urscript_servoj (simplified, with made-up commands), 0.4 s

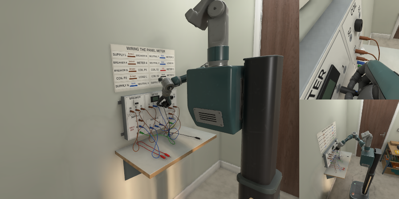R joints 111 49 -117 113 -120 78 -5, 597 -199 243, 61 31 -73, 4 -93 -36, 1, tips 17 35 106, 18 57 109, 7 45 62, -10 44 56, -22 42 51. Torso joints 720. Base. Camera -235 580 474, 76 -63 -15, -64 -76 -6
servoj([1.9349, 0.8571, -2.0474, 1.9636, -2.0858, 1.3628, -0.0857])
rq_move(253)
set_thumb([0.017, 0.035, 0.106])
set_index([0.018, 0.057, 0.109])
set_middle([0.007, 0.045, 0.062])
set_ring([-0.010, 0.044, 0.056])
set_little([-0.022, 0.042, 0.051])
set_torso([0.720])
set_base([0.000, 0.000, 0.0000])

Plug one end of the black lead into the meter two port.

servoj([1.9254, 0.8305, -2.0387, 1.9126, -2.0898, 1.3466, -0.0994])
rq_move(255)
set_thumb([0.022, 0.058, 0.091])
set_index([0.024, 0.034, 0.091])
set_middle([0.007, 0.045, 0.063])
set_base([0.000, 0.000, -0.0004])
